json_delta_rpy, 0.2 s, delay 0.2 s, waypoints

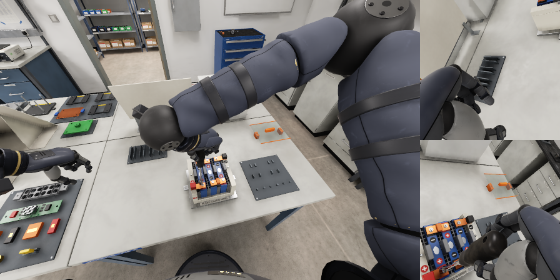R 400 8 314, 0 1 -100, 77 -64 0, 22, tips 18 29 124, 23 71 126, 6 63 125, -10 43 56, -22 42 51. L 390 401 242, 0 0 -100, -82 57 0, 19, tips 15 -23 125, 16 -70 125, 6 -43 74, -10 -40 66, -21 -39 59. Base. Camera 130 -3 674, 67 -4 -74, -5 -100 0

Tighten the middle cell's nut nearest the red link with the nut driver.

{"right": {"position": {"x": 24.7, "y": -2.4, "z": 17.0}, "rotation": {"roll": 1.2, "pitch": 6.5, "yaw": 23.6}, "grip": 0.07, "thumb": {"thumb_x": 0.3, "thumb_y": 21.0, "thumb_z": -7.0}, "index": {"index_x": -1.9, "index_y": -17.2, "index_z": -5.0}, "middle": {"middle_x": 0.0, "middle_y": -3.9, "middle_z": -2.0}, "ring": {"ring_x": -0.5, "ring_y": -0.5, "ring_z": -0.4}, "little": {"little_x": 0.4, "little_y": 0.0, "little_z": 0.0}}, "left": {"position": {"x": -0.1, "y": -0.8, "z": 0.4}, "thumb": {"thumb_x": 0.4, "thumb_y": -0.3, "thumb_z": 0.0}, "index": {"index_x": -0.1, "index_y": 0.3, "index_z": 0.0}, "middle": {"middle_x": -0.1, "middle_y": -0.5, "middle_z": 0.1}, "ring": {"ring_x": -0.1, "ring_y": 0.1, "ring_z": 0.0}, "little": {"little_x": 0.3, "little_y": 0.0, "little_z": 0.0}}, "base": {"forward": 0.1, "left": 0.1, "turn_left": 0.0}}
